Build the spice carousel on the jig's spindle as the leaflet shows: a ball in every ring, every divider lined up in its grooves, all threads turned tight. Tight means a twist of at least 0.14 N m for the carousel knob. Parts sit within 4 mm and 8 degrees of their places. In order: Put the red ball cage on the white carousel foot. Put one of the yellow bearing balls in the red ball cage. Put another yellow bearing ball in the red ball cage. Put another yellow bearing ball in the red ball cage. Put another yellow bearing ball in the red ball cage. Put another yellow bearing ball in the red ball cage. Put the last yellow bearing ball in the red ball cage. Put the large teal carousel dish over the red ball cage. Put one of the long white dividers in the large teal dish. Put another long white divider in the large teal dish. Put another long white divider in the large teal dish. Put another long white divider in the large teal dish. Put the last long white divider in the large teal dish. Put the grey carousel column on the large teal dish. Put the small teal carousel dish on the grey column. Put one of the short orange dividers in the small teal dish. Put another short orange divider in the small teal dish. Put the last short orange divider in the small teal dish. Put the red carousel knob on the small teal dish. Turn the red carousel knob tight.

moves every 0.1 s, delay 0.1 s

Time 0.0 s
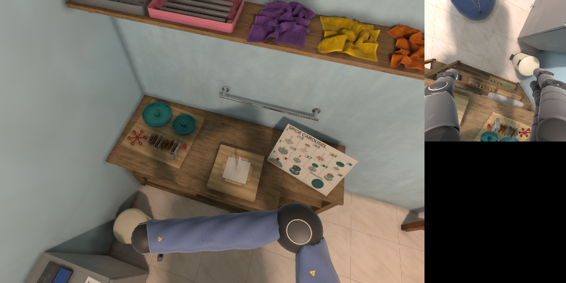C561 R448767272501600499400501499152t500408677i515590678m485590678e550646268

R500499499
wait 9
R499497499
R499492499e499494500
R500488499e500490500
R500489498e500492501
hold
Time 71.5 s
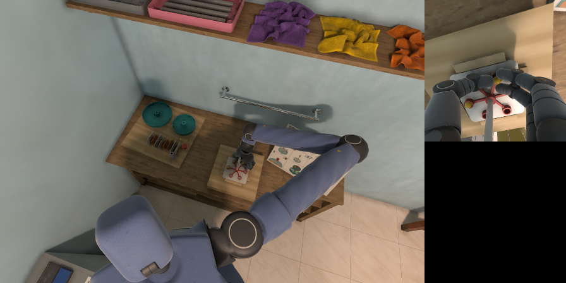C561 R546824387502600499581498442004t500486659i515512660m485513660e634696348

Rt500496500m500505500
Ri500505500m500504500
Ri500502500m500502500
hold
R499497499
R498489499i500499500
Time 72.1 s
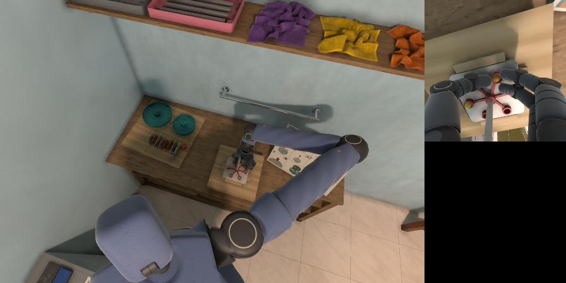C561 R546824387502600499581498442014t500482658i515518660m485518660e634696348

R496480501
R483478510500498500500
R468482519500496500500e479492530
R457492527500494500500m500499500e466492543
R452501530500494500500
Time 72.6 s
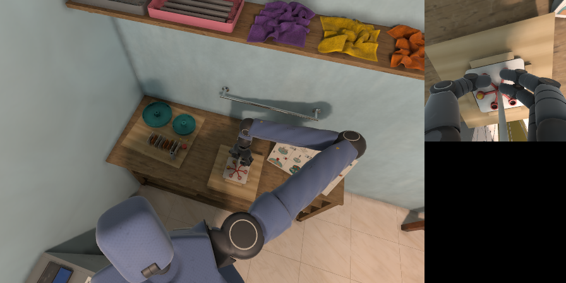C561 R537816393501600499583498445013t500481658i515517660m485518660e625692359

R450506530500494500500
R451505528500494500500
R450504527501494500500
R449503526501494500500
R448503525501494500500e451502535
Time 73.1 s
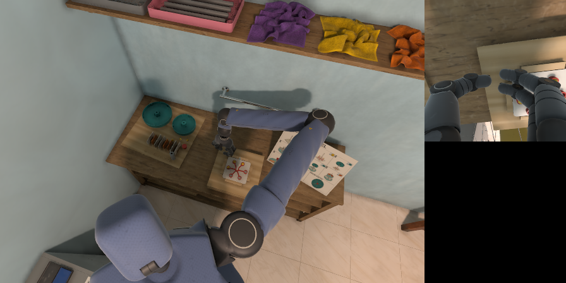C561 R510819410502600498589497455013t500481659i515517660m485517660e600694382

R447503524501495500500
R446503524501495500500
R447503522501495501500
R446503521501495501500e451504522
R447504520501495500500e447502521
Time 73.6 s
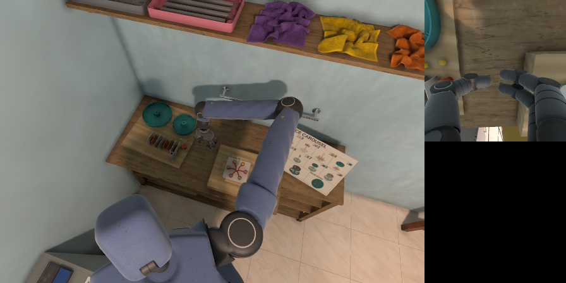C561 R481822423502600499593497464013t500481659i515517660m485517660e572695398

R445506520501495500500
R445507518501494500500
R447507517501495501500
R451508515501495501500
R460510512501496500500
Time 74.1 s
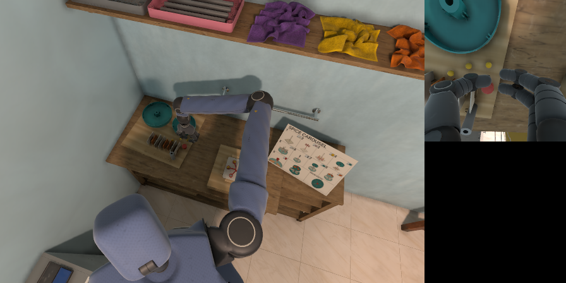C561 R452826434502600499596497473013t500481659i515517660m485517660e542698406

R469511509501497500500
R482512504
R493510501
R499505499
R500501499
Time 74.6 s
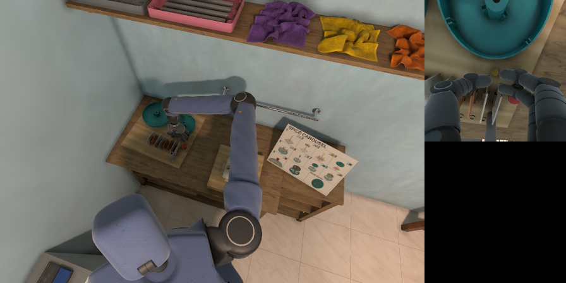C561 R441833438503600499597497477013t500481659i515517660m485517660e532702407

hold
hold
hold
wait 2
R501499498
hold
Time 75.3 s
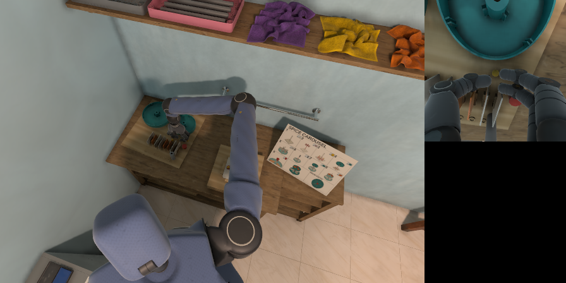C561 R441833438502600500597498477013t500481659i515517660m485517660e533703407

hold
hold
R499499500
R499502501
R499504501500501500500
R499504502
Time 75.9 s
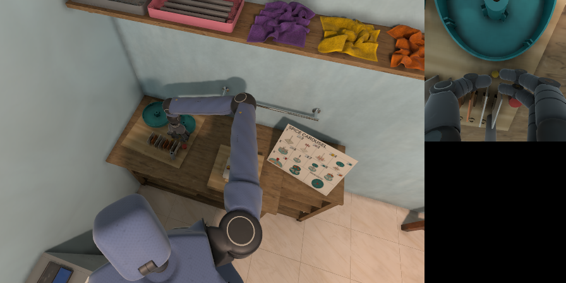C561 R441835439502600499597498476013t500481659i515517660m485517660e532703407

R500503502
R500503500
R499503499
R499503499
R499504499
